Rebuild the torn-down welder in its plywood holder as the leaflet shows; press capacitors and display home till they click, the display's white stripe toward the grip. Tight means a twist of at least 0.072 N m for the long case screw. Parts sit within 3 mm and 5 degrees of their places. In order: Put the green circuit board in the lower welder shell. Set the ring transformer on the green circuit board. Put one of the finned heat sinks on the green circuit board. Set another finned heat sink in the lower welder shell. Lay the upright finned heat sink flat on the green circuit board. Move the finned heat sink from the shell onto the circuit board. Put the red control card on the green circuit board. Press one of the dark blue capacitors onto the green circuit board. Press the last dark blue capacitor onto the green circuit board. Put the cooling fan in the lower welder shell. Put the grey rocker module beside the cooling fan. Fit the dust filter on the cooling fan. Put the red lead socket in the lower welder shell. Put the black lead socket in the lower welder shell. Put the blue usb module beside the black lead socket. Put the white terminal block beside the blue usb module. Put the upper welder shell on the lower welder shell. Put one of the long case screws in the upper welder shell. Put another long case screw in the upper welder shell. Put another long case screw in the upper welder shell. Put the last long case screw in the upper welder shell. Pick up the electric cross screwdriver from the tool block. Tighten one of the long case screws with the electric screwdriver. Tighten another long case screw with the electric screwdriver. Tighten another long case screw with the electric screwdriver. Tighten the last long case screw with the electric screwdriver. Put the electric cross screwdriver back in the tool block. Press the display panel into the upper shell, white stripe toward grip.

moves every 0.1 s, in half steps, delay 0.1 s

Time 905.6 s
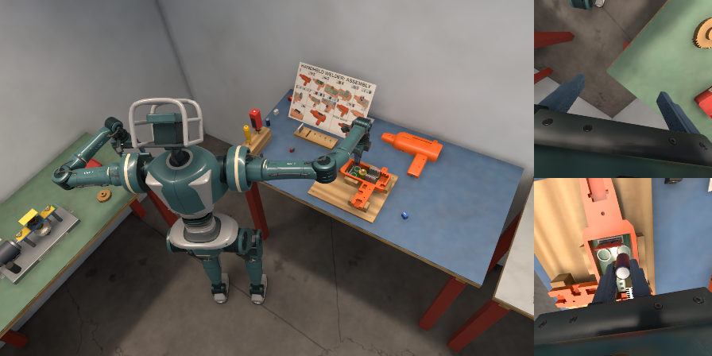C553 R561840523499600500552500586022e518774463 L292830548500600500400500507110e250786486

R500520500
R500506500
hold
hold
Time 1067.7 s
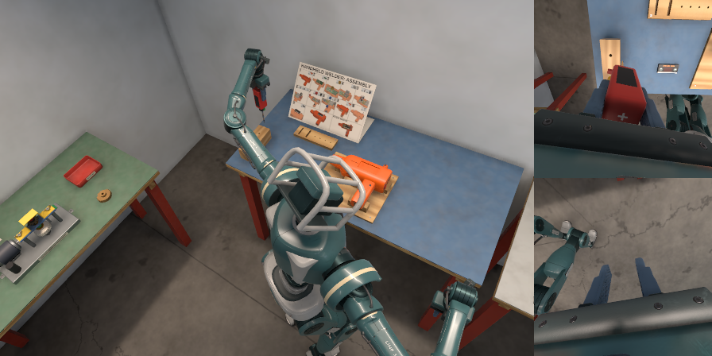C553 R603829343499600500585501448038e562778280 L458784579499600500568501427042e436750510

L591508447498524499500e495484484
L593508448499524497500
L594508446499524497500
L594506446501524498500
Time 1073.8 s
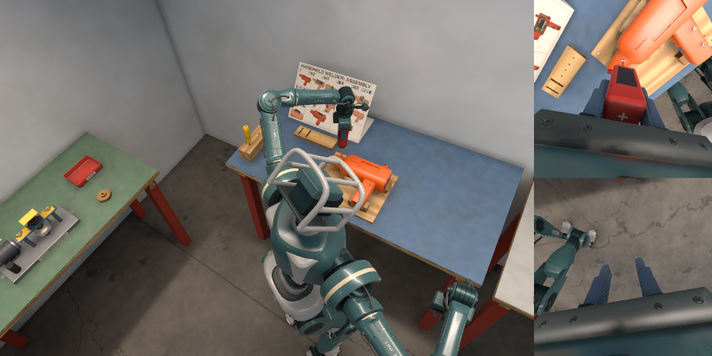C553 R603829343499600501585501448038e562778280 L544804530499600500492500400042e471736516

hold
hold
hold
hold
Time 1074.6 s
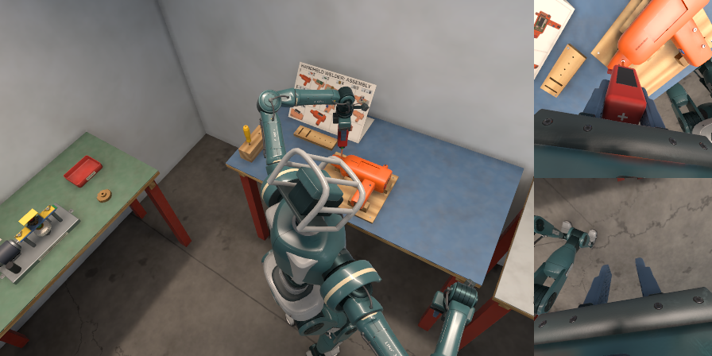C553 R603829343499600501585501448038e562778280 L544804530500600500494500400042e471736516

hold
hold
hold
Le498518513
Le492538525
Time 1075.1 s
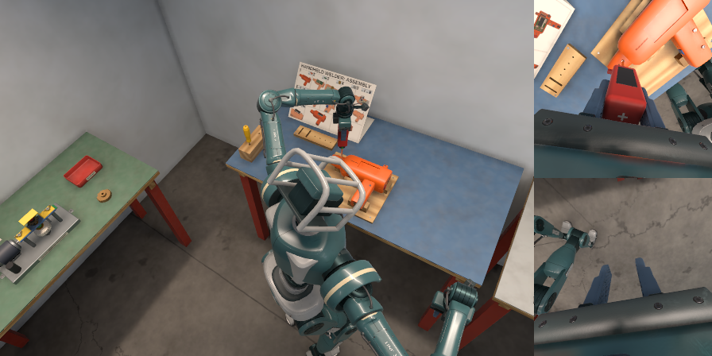C553 R603829343499600501585501448038e562778280 L544804530500600500494500400042e471736516

Le491552531
Le491558531
Le495556529
L499512502e497554525
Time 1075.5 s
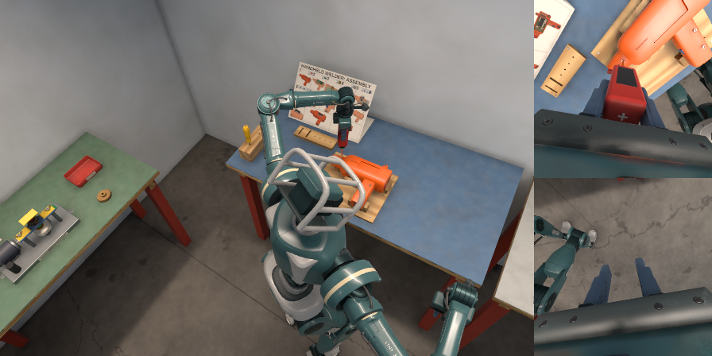C553 R603829343499600501585501448038e562778280 L544804530499600500494500400042e470744521

Le499548520
Le500550518
L502512501e503548517
Le502544514
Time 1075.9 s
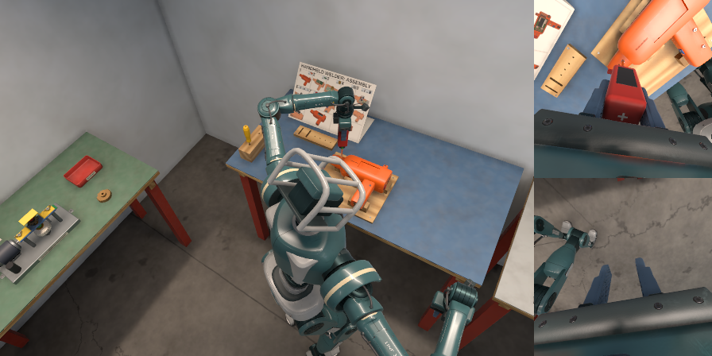C553 R603829343499600501585501448038e562778280 L544804530499600500494500400042e470754525

Le501540512
Le499540511
Le500536509
Le501532507
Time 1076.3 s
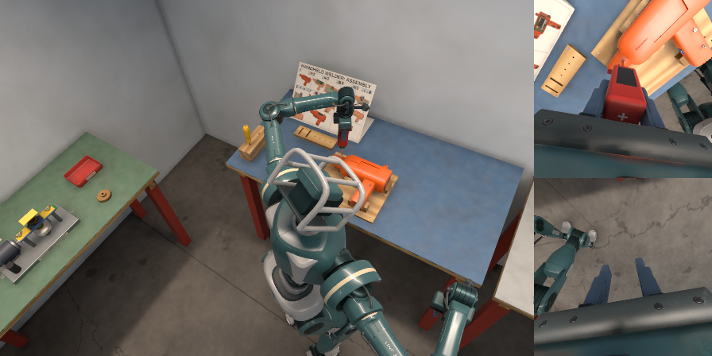C553 R603829343499600501585501448038e562778280 L544804530499600500494500400042e471762528

Le499532506
hold
hold
hold
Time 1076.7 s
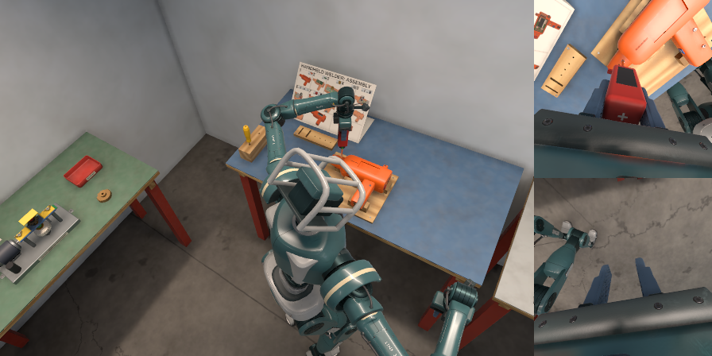C553 R603829343499600501585501448038e562778280 L544804530499600500494500400042e472767529

L501512503499498497500
L501512503499492497500
L501502503
L502488501499496497500e496492498
L507464499e503472495
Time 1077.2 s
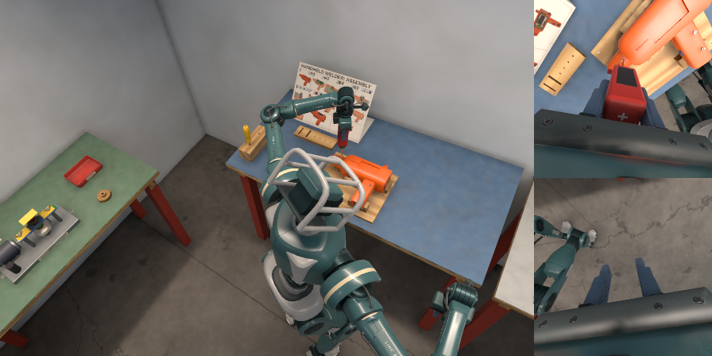C553 R603829343499600501585501448038e562778280 L544804530499600499497499400042e472767529

L516444495501502498500e513454491
L543450486e538442487
L569466478500502500500e561432481
L587480474500504500500e574426472
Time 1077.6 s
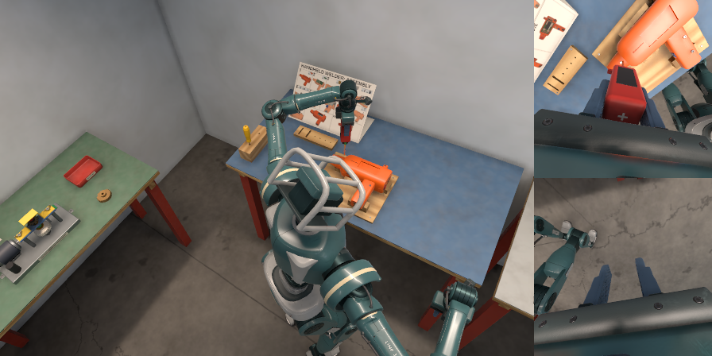C553 R603829343499600501585501448038e562778280 L548796529500600499497499400042e476758527

L592488472e581436467
L593494470503504499500
L596498469
L596500469500504500500
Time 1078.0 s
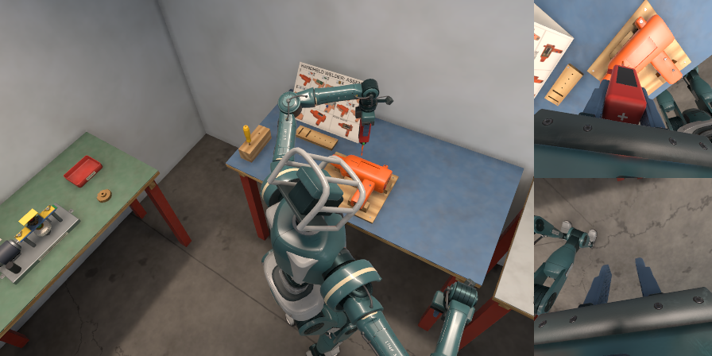C553 R603829343499600500585501448038e562778280 L567793523500600499494499400042e493745521

L590502471
L570504476501502498500
L548506484501502498500e546528492
L537506489501504498500e542562510
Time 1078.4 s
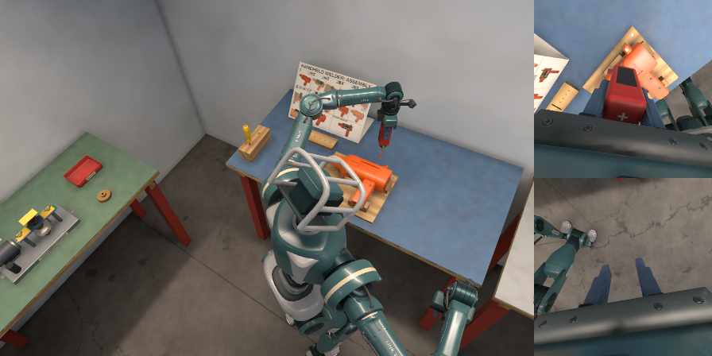C553 R603829343499600500585501448038e562778280 L586794517500600500492500400042e511744513

L525514495498502499500e530562512
L512522499
L503516499
hold
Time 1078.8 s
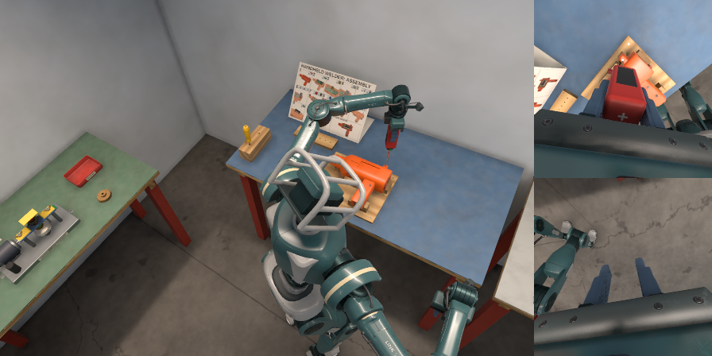C553 R603829343499600500585501448038e562778280 L592797516500600499491499400042e518754515

hold
hold
hold
L498504499
L496508500501500503500e498494499
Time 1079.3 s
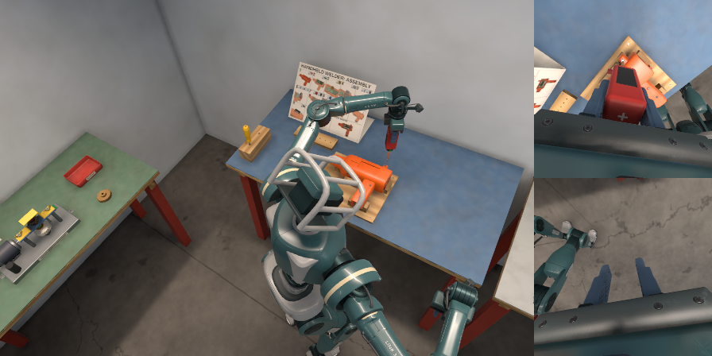C553 R603829343499600501585501448038e562778280 L592798516500600499491499400042e517754515

L496508500e499492497
hold
hold
hold
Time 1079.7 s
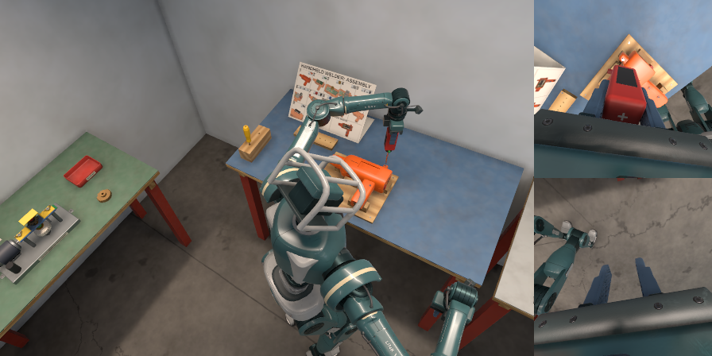C553 R603829343499600501585501448038e562778280 L591800516499600500491499400042e517753515

L500496500
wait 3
L500506500
L498512499
L498516499e496496500
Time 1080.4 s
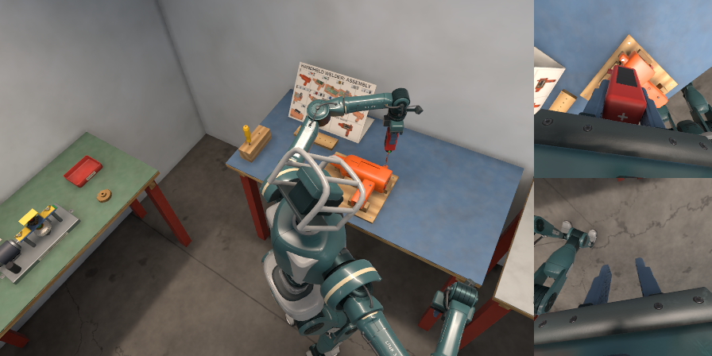C553 R603829343499600501585501448038e562778280 L591800516499600500491500400042e517753515

L500516500e496492498
L500516500e498494499
L500516500e498496499
Le499496497
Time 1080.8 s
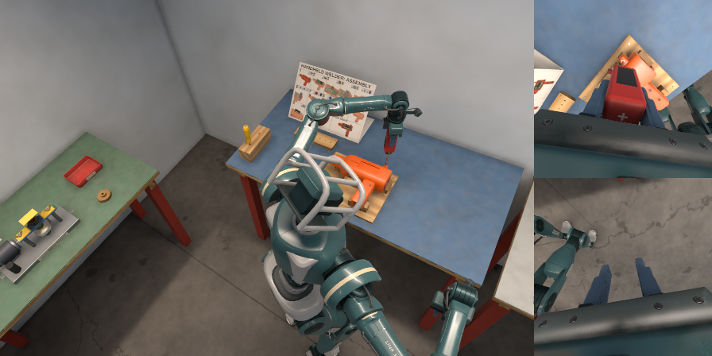C553 R603829343499600501585501448038e562777280 L591803516500600500491500400042e517752515

L500516500
hold
hold
L499516502
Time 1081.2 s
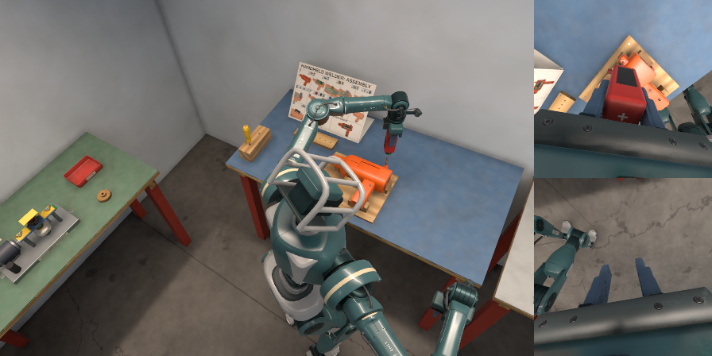C553 R603829343499600501585501448038e562778280 L591803516500600500491500400042e517751514

hold
hold
hold
hold
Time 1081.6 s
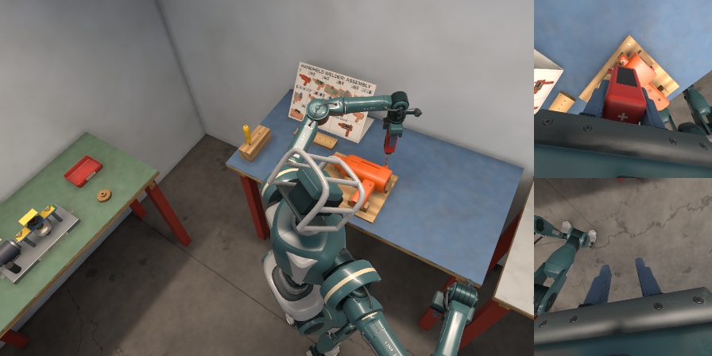C553 R603829343499600501585501448038e562778280 L591803516500600500491500400042e516751514

hold
L499516502
hold
hold
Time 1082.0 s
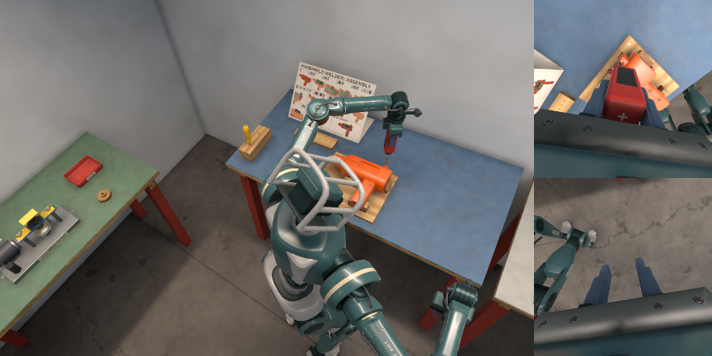C553 R603829343499600501585501448038e562778280 L591803516500600500491500400042e516751514

hold
hold
hold
hold
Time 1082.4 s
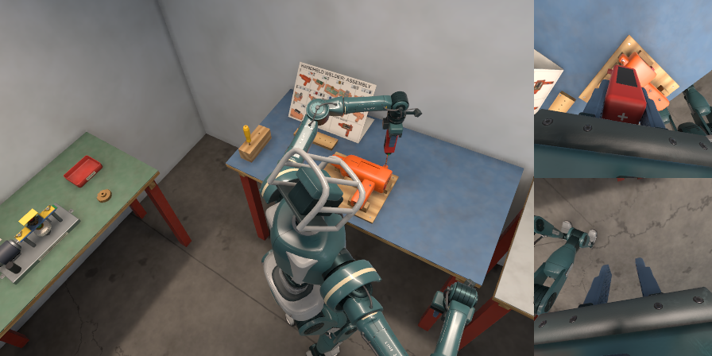C553 R603829343499600501585501448038e562778280 L591803516500600500491500400042e516751514

hold
L500516500
hold
hold
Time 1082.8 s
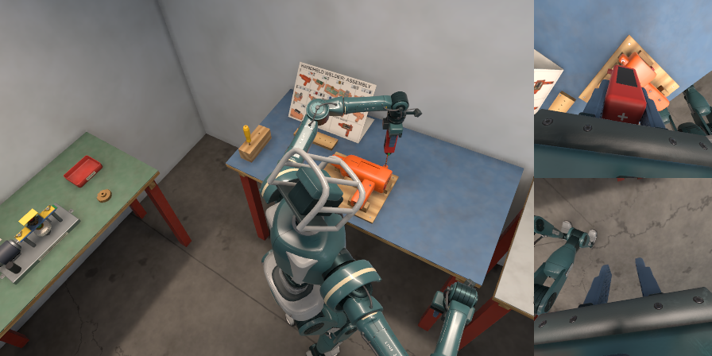C553 R603829343499600501585501448038e562778280 L591803516500600500491500400042e516752514

hold
hold
hold
hold
